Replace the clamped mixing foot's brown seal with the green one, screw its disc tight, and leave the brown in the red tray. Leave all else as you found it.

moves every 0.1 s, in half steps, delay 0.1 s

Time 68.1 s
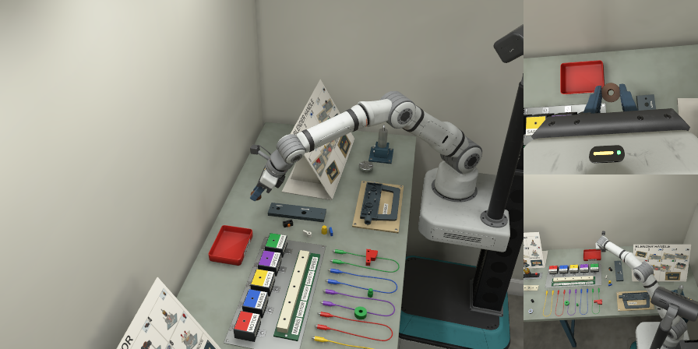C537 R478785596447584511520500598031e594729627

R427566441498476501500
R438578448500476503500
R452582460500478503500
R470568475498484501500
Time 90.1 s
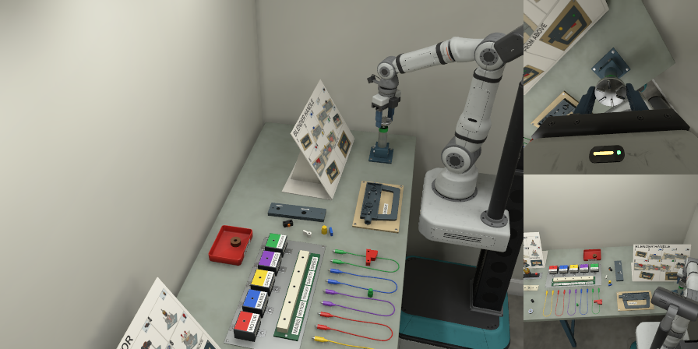C537 R606784704500600500578500563055e675689653

R500506500
hold
hold
R497504500500524500500
R497504500500550500500
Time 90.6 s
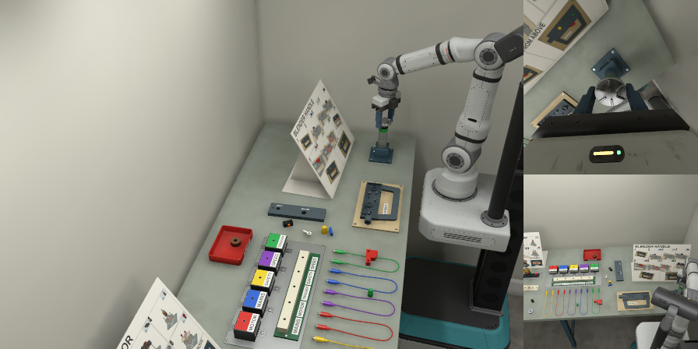C537 R606784704500600500582500558055e675689654

R497504500500578500500
R498504501498600501500
R498504501498612501500
R498504501498614501500
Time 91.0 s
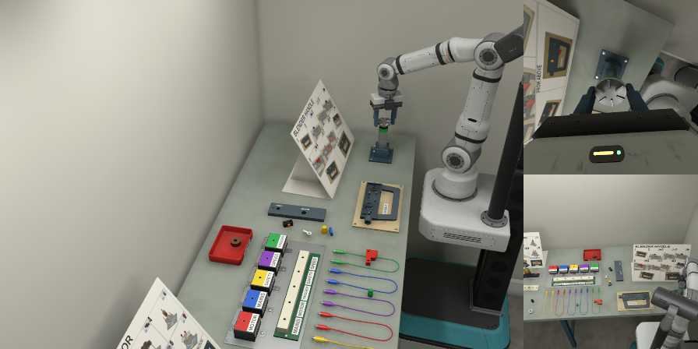C537 R606785704500600500600500495055e675689654

R498504501498612501500
R500504500500612500500
R500504500500614500500
R500504500500614500500
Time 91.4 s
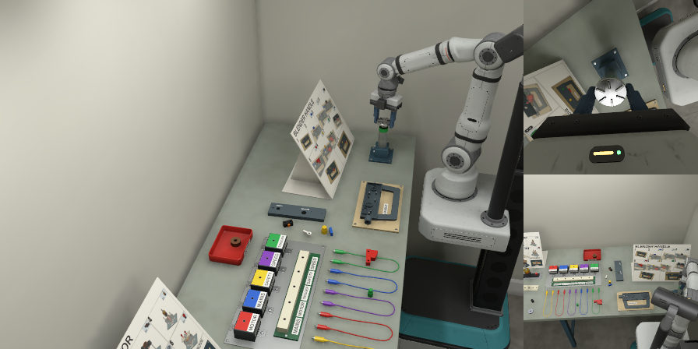C537 R606785704500600500564500423055e675689654

R500504500500614500500
R500504500500614500500
R502504499498614501500
R502504499498614501500
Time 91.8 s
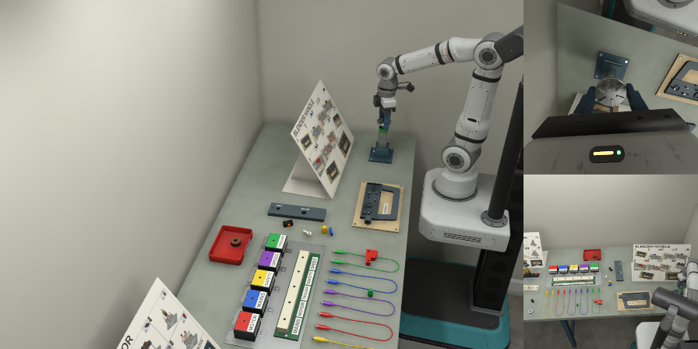C537 R606785705500600500488500401055e675689654

R502504499500614500500
R502504499499614498500
R500504497497612500500
R500504497498612501500
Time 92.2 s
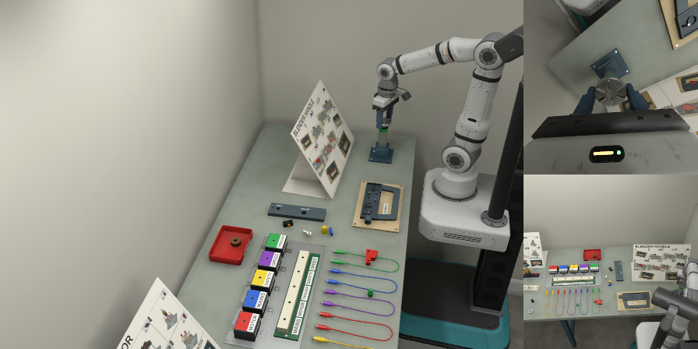C537 R606785705500600500419500441055e675689654

R500504497498614501500
R500504497498614501500
R500504497498614501500
R499504496498614501500
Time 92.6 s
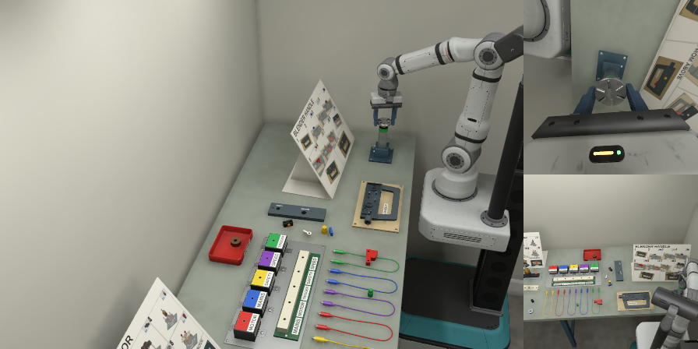C537 R606785705500600501402500520055e675689654

R499504496498614501500
R497504497498614501500
R497504497498614501500
R497504497498612501500
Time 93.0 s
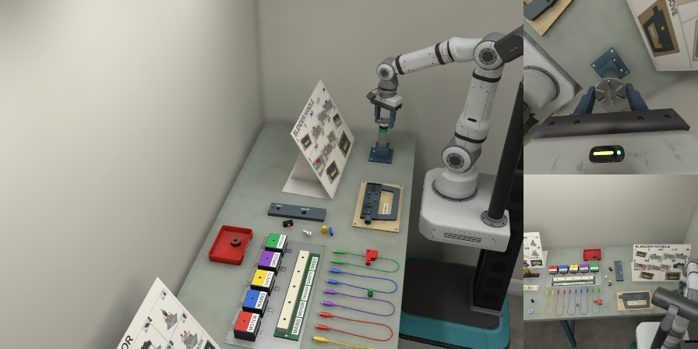C537 R606785705501600500448500585055e675689654

R497504497500612503500
R497504497500610503500
R497504500498596501500
R497504500500576500500
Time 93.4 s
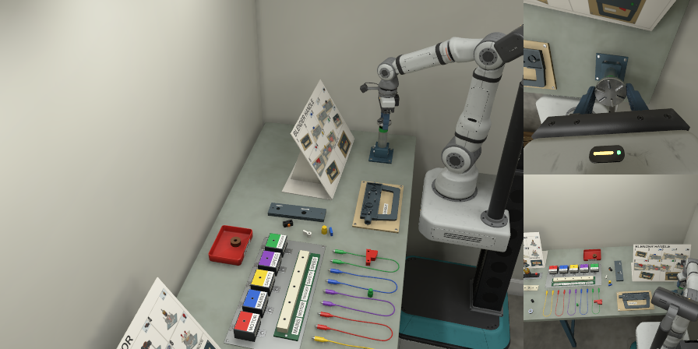C537 R606785704500600500521500598055e675689654

R497504500500544500500
hold
hold
hold
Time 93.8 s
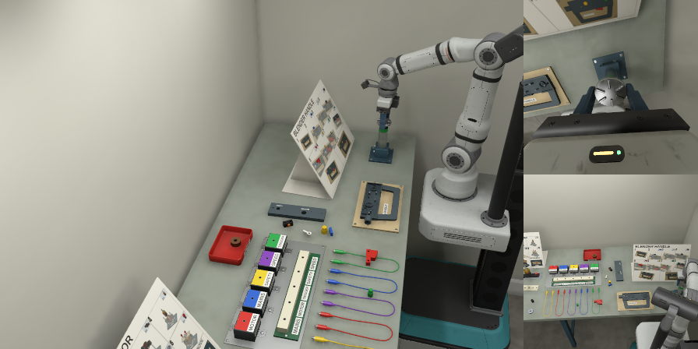C537 R606785704500600500539500592055e675689654

R497504500500498500510
R497502500500490500509
R497502500500468500500
R500500500500442500500
R502500499500420500500
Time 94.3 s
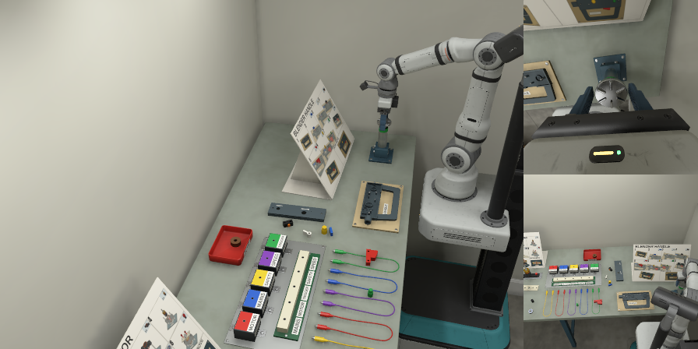C537 R606785704500600500517500599064e675689654

R500500500500404500500
R500500500500398500500
R500500500500396500500
R500500500500394500500
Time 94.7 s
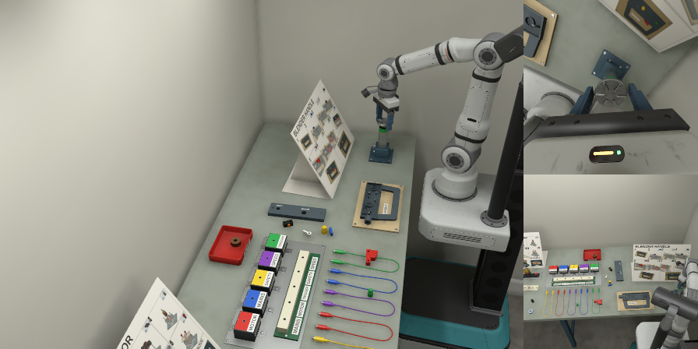C537 R606785704500600500447500585064e675689654

R500500500500394500500
R500500500500396500500
R500500500500396500500
R500500500500396500500
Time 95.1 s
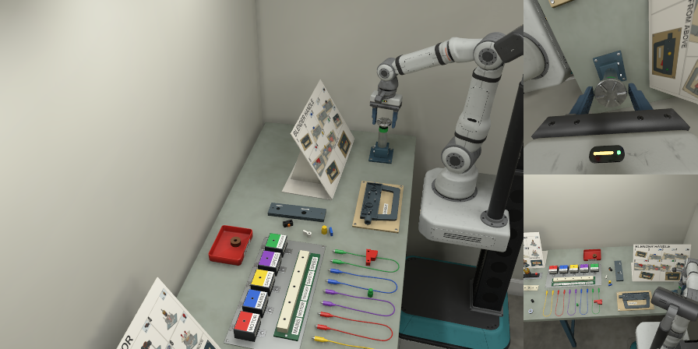C537 R606785704500600500403500524064e675689654

R500498500500396500500
R500498500500396500500
R500500500500394500500
R500500500500394500500
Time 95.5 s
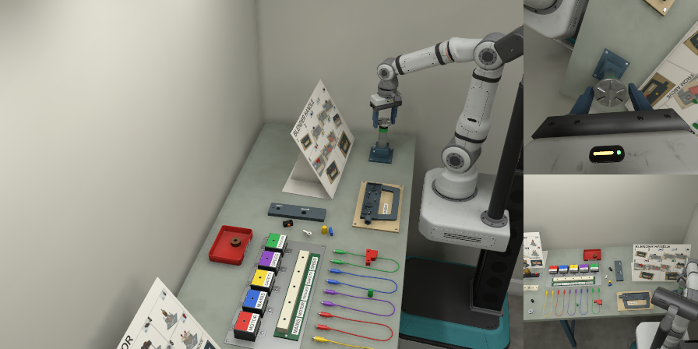C537 R606785704500600500413500450064e675689654

R500500500500396500500
R500500500500396500500
R500500500500396500500
R500500500500394500500
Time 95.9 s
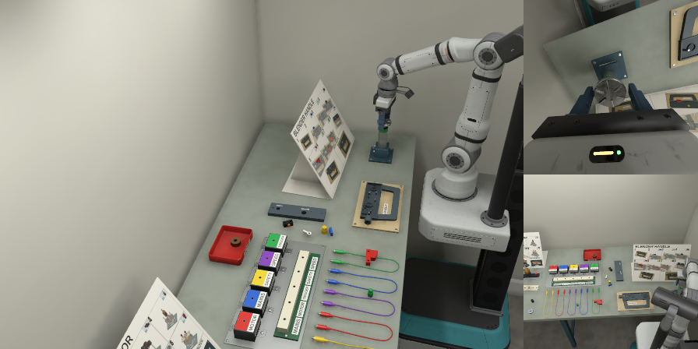C537 R606785704500600500473500404064e675689654

R500500500501394502500
R500500500501396502500
R500500500500396500500
R500500500500396500500
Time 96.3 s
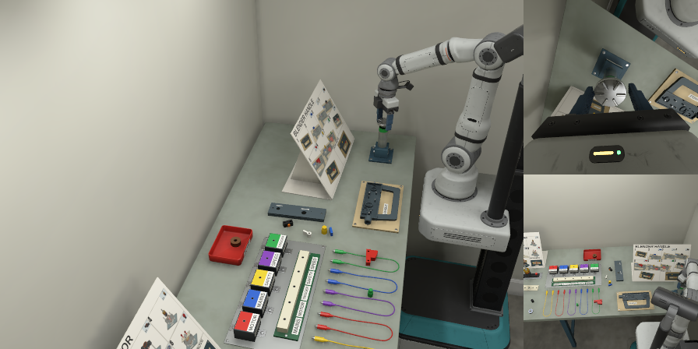C537 R606785704500600500547500412064e675689654

R500500500500396500500
R501500502502394499500
R500500500503398500500
R500500500500412500500
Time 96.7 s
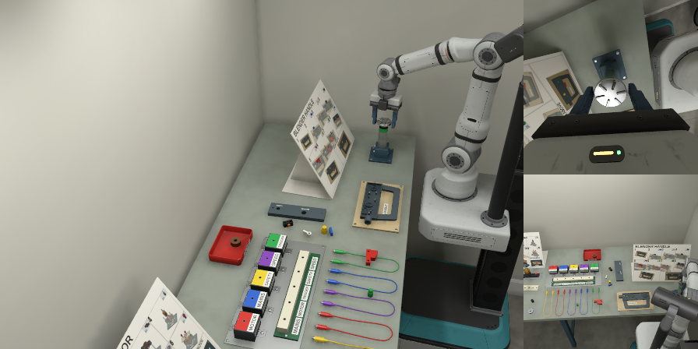C537 R606785704500600500595500469064e675689654

R502498499500432500500
R500500500500462500500
R500500500
R500500500500498500500
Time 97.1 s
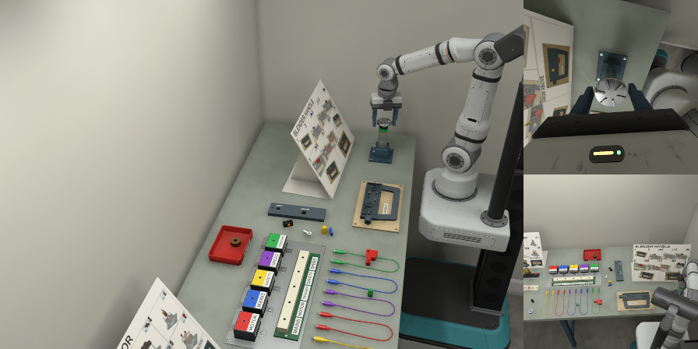C537 R606785704500600500600500501064e675689654

hold
R500500500500502500460
R500500500500504500460
R501500502500512500460
R501500502500532500500
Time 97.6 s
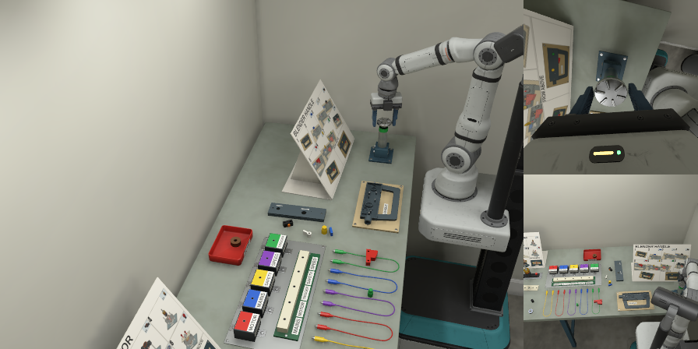C537 R606785704500600500600500499060e675689654

R500500500500556500460
R500500500500580500490
R500500500500596500490
R500500500500604500490
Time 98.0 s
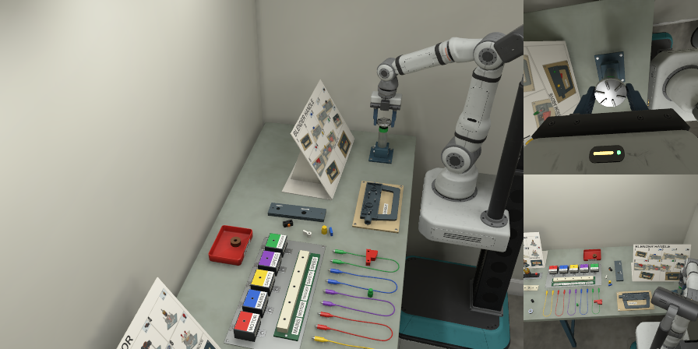C537 R606785704500600500589500454055e675689654

R500500500498606501500
R500500500498604501500
R500500500500604500500
R500500500500604500500
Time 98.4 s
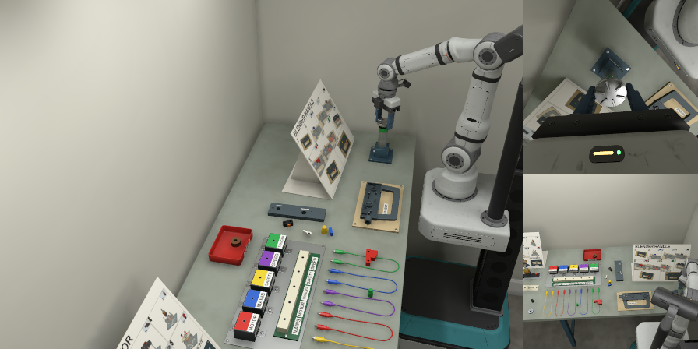C537 R606785704500600500532500405055e675689654

R502500499500606500500
R502500499500606500500
R502500499500604500500
R502500499500604500500
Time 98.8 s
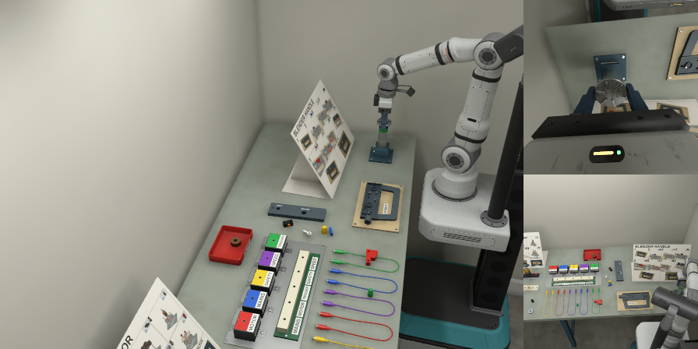C537 R606785705500600500457500410055e675689654

R502500499500606500500
R502500499498606501500
R502500499498604501500
R502500499498604501500
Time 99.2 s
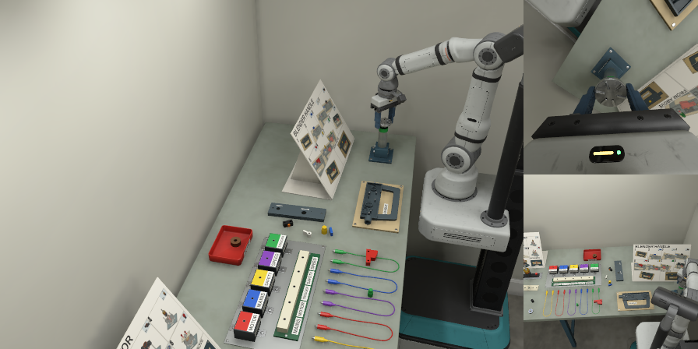C537 R606785705500600500406500465055e675689654

R500500497498604501500
R500500497498606501500
R499500498498606501500
R499500498498604501500
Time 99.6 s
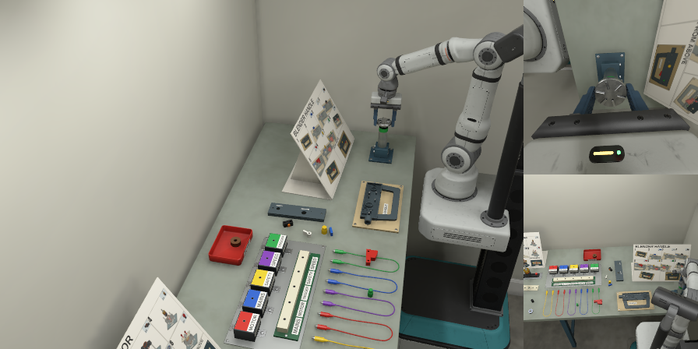C537 R606785705500600500408500540055e675689654

R499500498498604501500
R499500498498606501500
R499500498500606500500
R499500498500604500500
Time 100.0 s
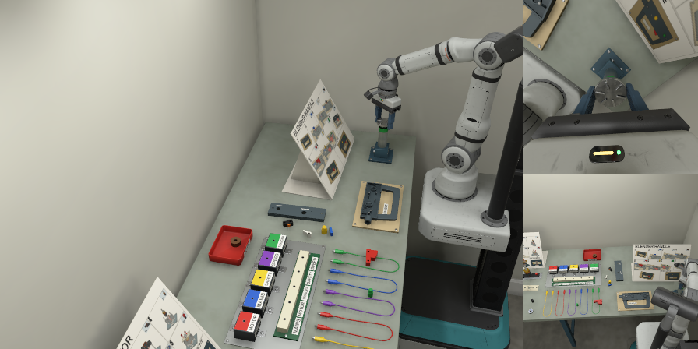C537 R606785705500600500462500593055e675689654

R499500498500602500500
R499500498500588500500
R500500500500568500500
R500500500500538500500
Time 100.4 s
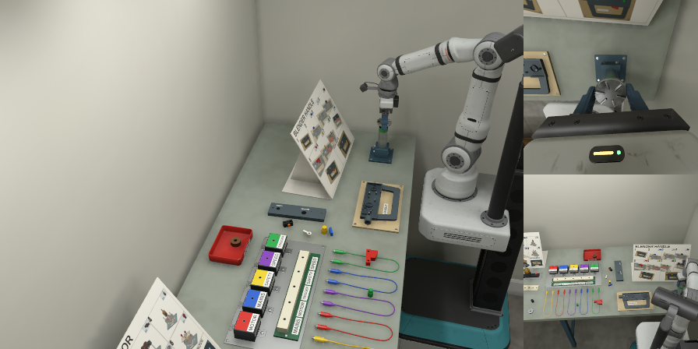C537 R606785704500600500529500596055e675689654

R500500500500514500500
hold
hold
R500500500500496500510
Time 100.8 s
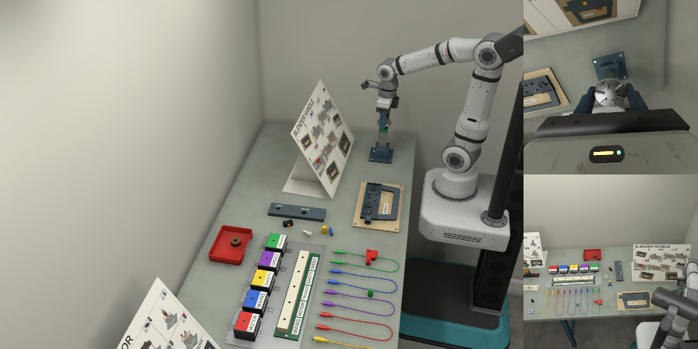C537 R606785704500600500540500592055e675689654

R500500500500488500509
R500500500500468500500
R500500500500444500500
R500498500500420500500
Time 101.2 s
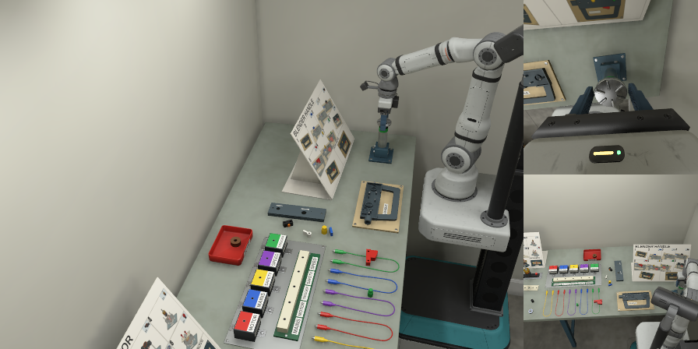C537 R606785704500600500518500598064e675689654

R500498500500404500500
R500500500500396500500
R500500500500394500500
R500500500500394500500
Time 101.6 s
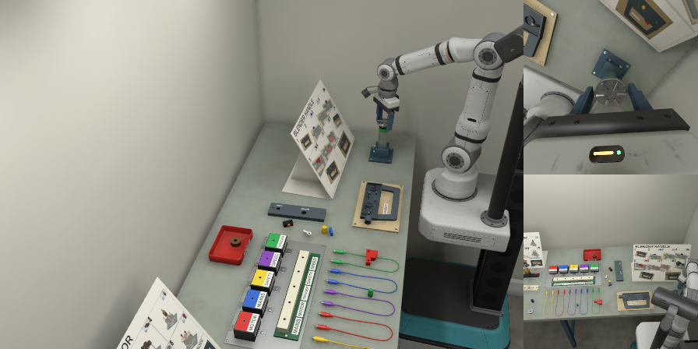C537 R606785704500600500447500585064e675689654

R500500500500396500500
R500500500500396500500
R500500500500394500500
R500500500500394500500
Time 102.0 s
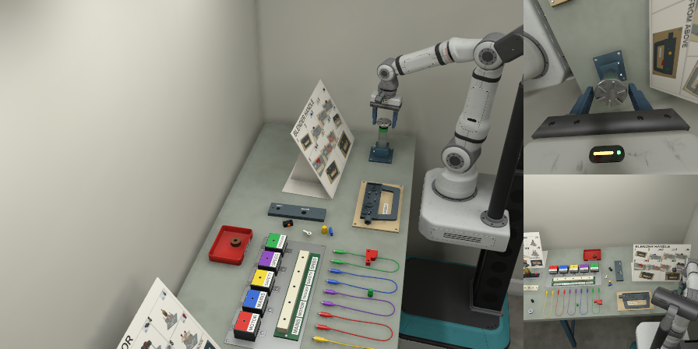C537 R606785704500600500403500524064e675689654

R500500500500396500500
R500500500500396500500
R500500500500394500500
R500498500500394500500
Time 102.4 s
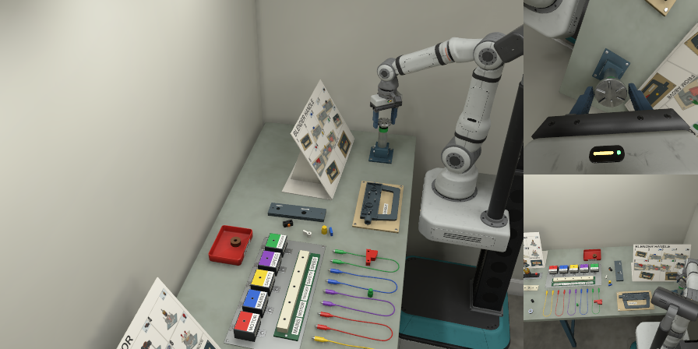C537 R606785704500600500414500449064e675689654

R500498500500396500500
R500500500500396500500
R500500500500394500500
R500500500500394500500
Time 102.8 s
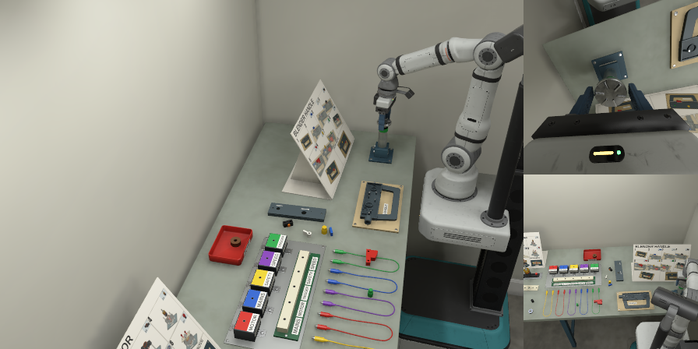C537 R606785704500600500474500404064e675689654

R500500500500394500500
R500500500500396500500
R500500500501396502500
R500500500501394502500
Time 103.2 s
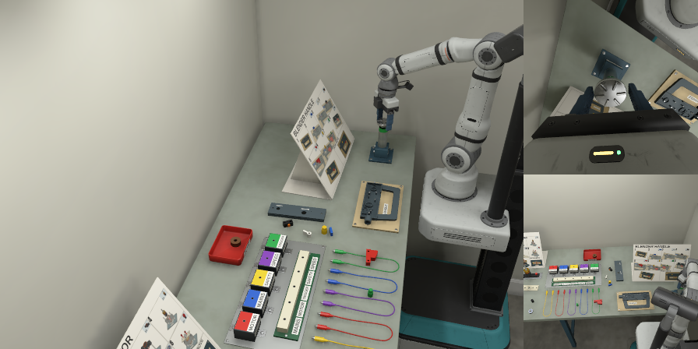C537 R606785704500600500548500412064e675689654

R500500500500394500500
R500500500502396499500
R500500500500398500500
R500498500500412500500
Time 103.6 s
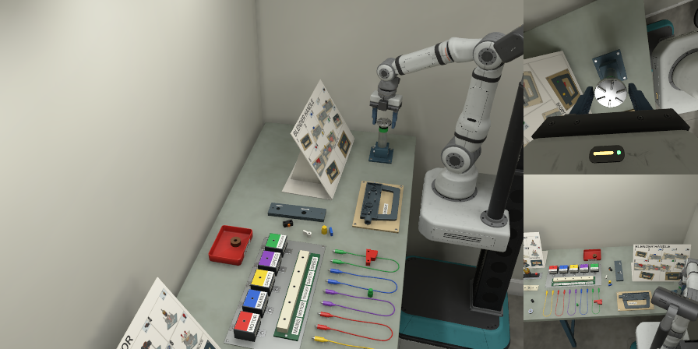C537 R606785704500600500596500471064e675689654

R500500500500432500500
R500500500501462502500
R500500500501486502500
R500500500500498500500
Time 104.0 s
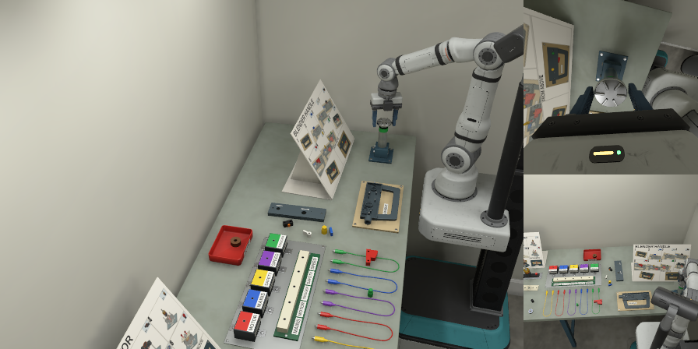C537 R606785704500600500600500503064e675689654

R500500500
R500498500500502500460
R500498500500504500460
R500500500500512500460
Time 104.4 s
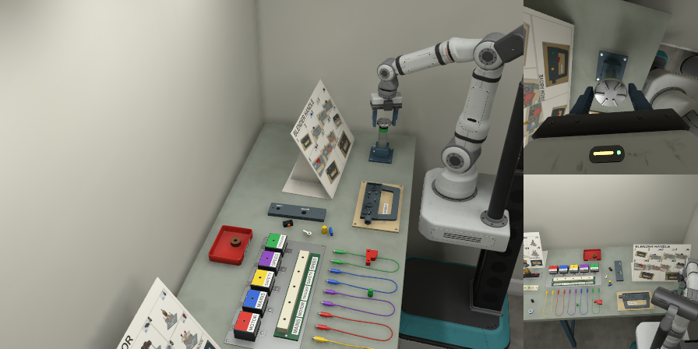C537 R606785704500600500600500502061e675689654

R500500500500532500460
R500500500500556500490
R500500500500580500490
R500500500500596500490
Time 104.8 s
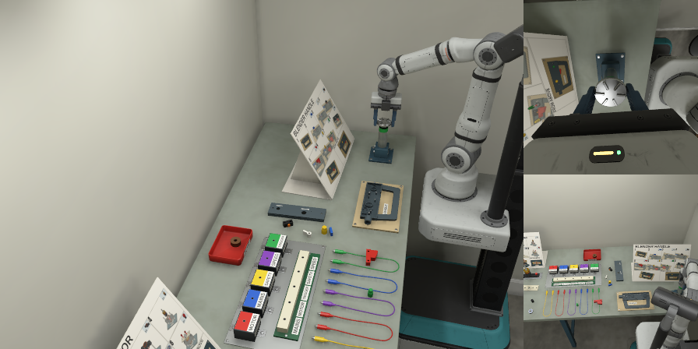C537 R606785704500600500593500464055e675689654

R500500500500604500500
R500500500500606500500
R500500500500606500500
R500500500498604501500
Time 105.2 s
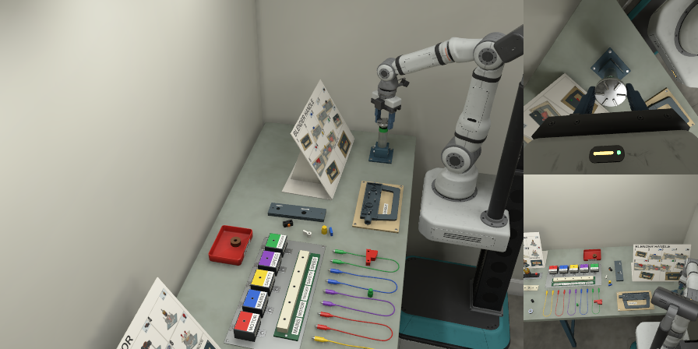C537 R606785704500600500542500409055e675689654

R500500500498604501500
R502500499500606500500
R502500499500606500500
R502500499499606498500
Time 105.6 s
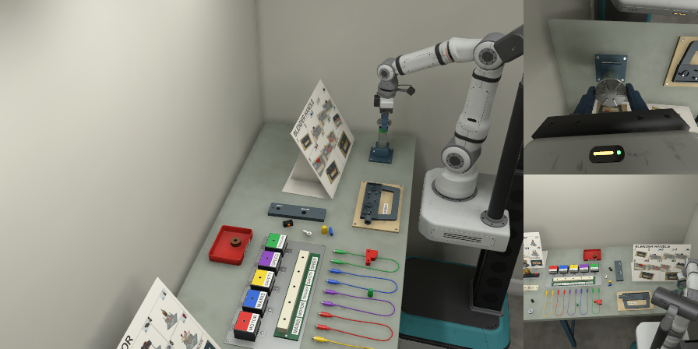C537 R606785705500600500467500406055e675689654

R502500499497606500500
R502500499498604501500
R502500499498604501500
R502500499498606501500
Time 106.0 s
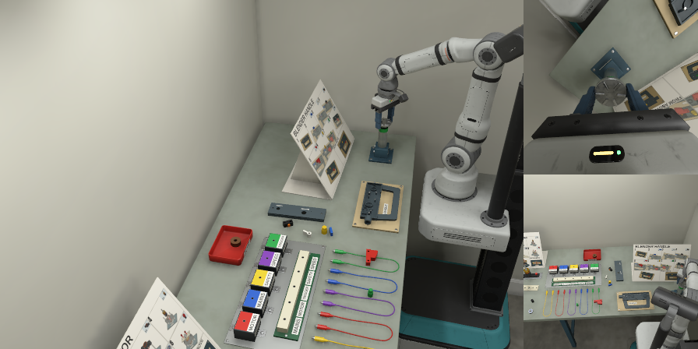C537 R606785705500600500411500455055e675689654

R502500499498606501500
R500500497498606501500
R500500497498606501500
R499500498498606501500
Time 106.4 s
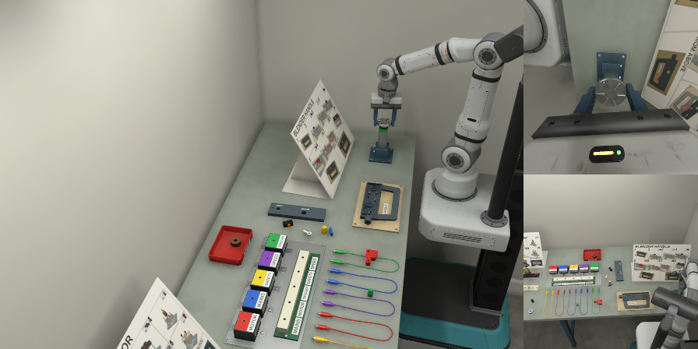C537 R606785705500600500405500531055e675689654

R499500498498604501500
R499500498498604501500
R499500498498606501500
R499500498500606500500
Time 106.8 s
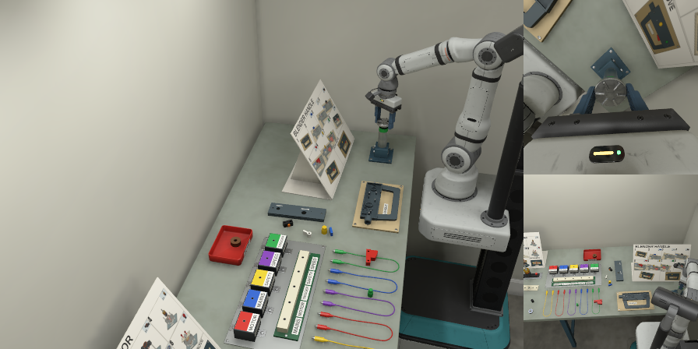C537 R606785705500600500453500588055e675689654

R499500498500606500500
R499500498500602500500
R499500498500588500500
R500500500500568500500
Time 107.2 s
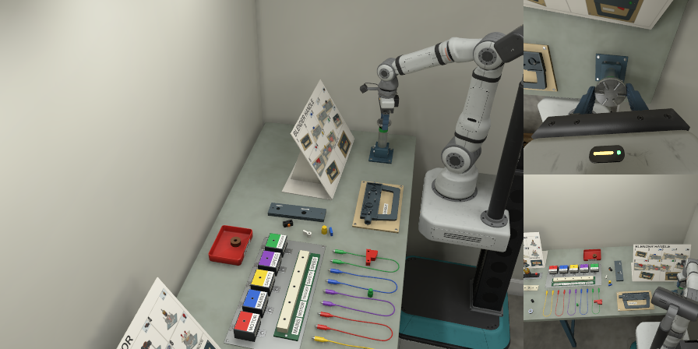C537 R606785704500600500523500597055e675689654

R500500500500540500500
hold
hold
hold
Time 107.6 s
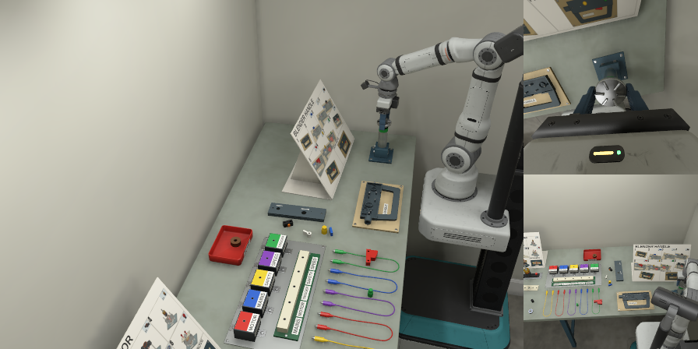C537 R606785704500600500540500592055e675689654

R500500500500496500510
R500500500500488500509
R500500500500466500500
R500500500500444500500
R500500500500420500500
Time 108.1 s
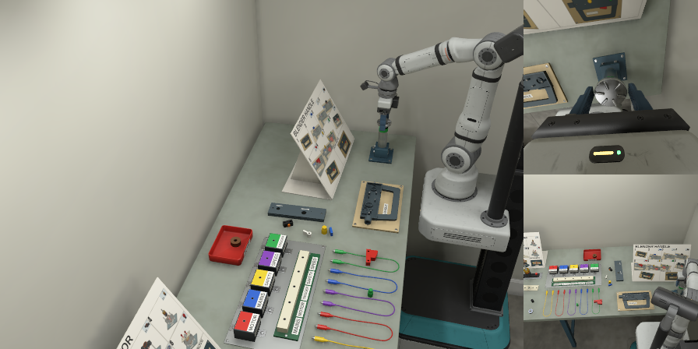C537 R606785704500600500524500597064e675689654

R500500500500404500500
R500500500500396500500
R500500500500394500500
R500500500500394500500
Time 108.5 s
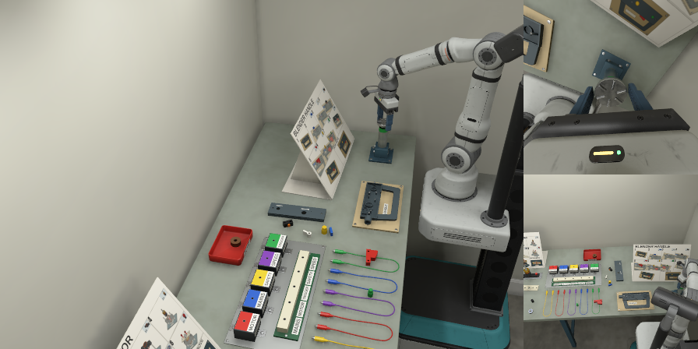C537 R606786704500600500455500589064e675689654

R500500500500394500500
R500500500500394500500
R500500500500394500500
R500500500500396500500
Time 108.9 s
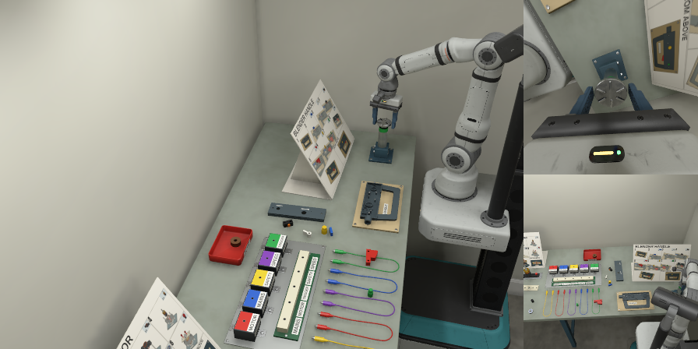C537 R606786704500600500405500532064e675689654

R500500500500396500500
R500500500500394500500
R500498500500394500500
R500498500500394500500
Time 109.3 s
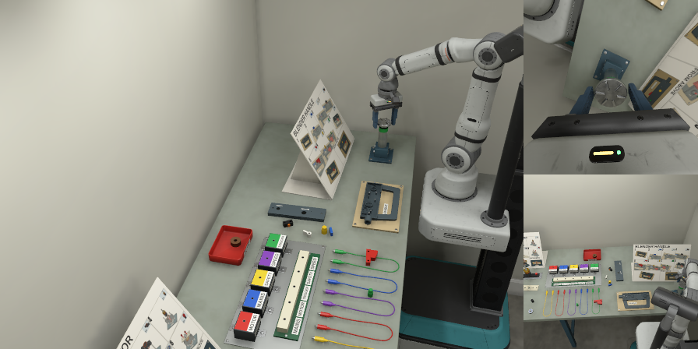C537 R606786704500600500410500457064e675689654

R500500500500394500500
R500500500500394500500
R500500500500396500500
R500500500500396500500
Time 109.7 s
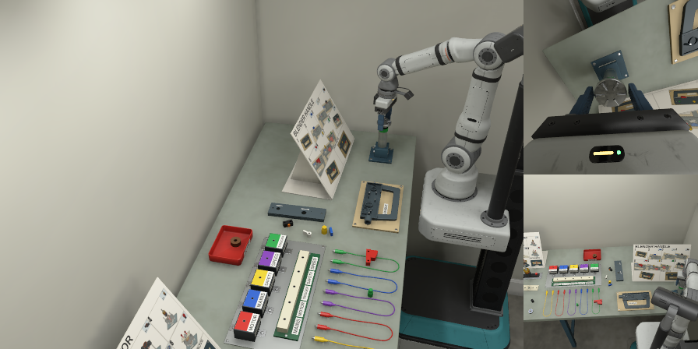C537 R606786704500600500466500406064e675689654

R500500500500394500500
R500500500500394500500
R500500500500394500500
R500500500500394500500
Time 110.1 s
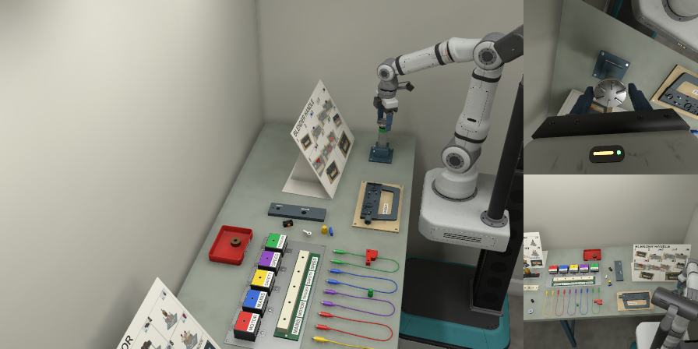C537 R606786704500600500541500409064e675689654

R500500500501394502500
R500500500501394502500
R500498500500398500500
R500498500500412500500
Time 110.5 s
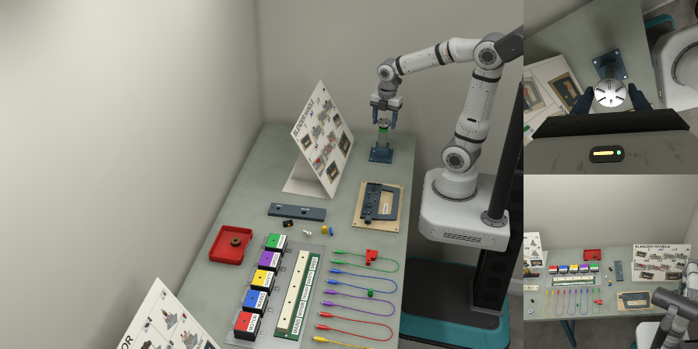C537 R606786704500600500593500464064e675689654

R500500500500432500500
R500500500500462500500
R500500500500486500500
hold
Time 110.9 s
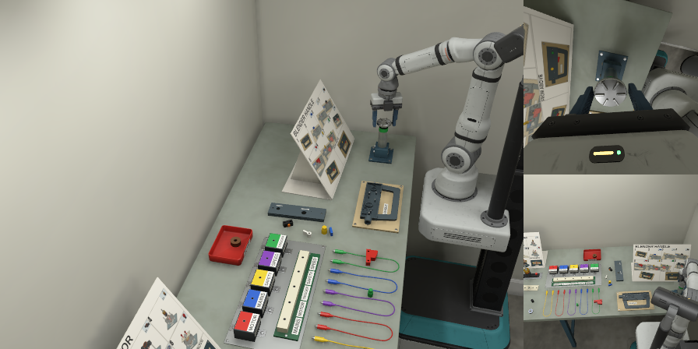C537 R606786704500600500600500505064e675689654

hold
R500500500500504500460
R500500500500512500460
R500500500500534500460
